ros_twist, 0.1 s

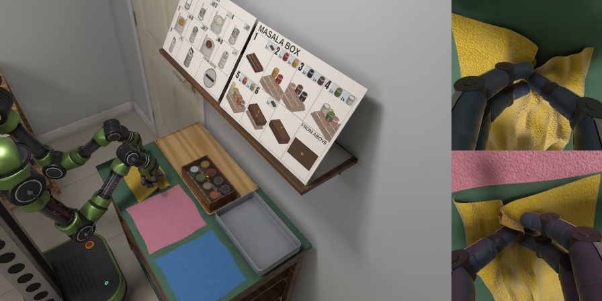R 513 -127 41, -3 0 -100, -100 7 3, 0, tips 0 -16 143, 12 2 144, -12 -3 145. L 514 50 44, -3 0 -100, 100 4 -3, 0, tips 0 9 144, 12 -2 145, -12 -2 146. Base. Camera 228 -1177 1343, 38 58 -72, 84 -55 0

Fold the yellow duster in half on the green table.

right_twist: {linear: {x: 0.001, y: 0.001, z: 0.027}, angular: {x: 0.00, y: 0.00, z: 0.00}}
right_gripper: {position: 0.000}
right_thumb: {thumb_x: 0.000, thumb_y: 0.000, thumb_z: 0.000}
right_index: {index_x: 0.000, index_y: 0.000, index_z: 0.000}
right_middle: {middle_x: 0.000, middle_y: 0.000, middle_z: 0.000}
left_twist: {linear: {x: -0.006, y: -0.007, z: 0.026}, angular: {x: 0.00, y: 0.00, z: 0.00}}
left_gripper: {position: 0.000}
left_thumb: {thumb_x: 0.000, thumb_y: 0.000, thumb_z: 0.000}
left_index: {index_x: 0.000, index_y: 0.000, index_z: 0.000}
left_middle: {middle_x: 0.000, middle_y: 0.000, middle_z: 0.000}
cmd_vel: {linear: {x: 0.000, y: 0.000}, angular: {z: 0.00}}
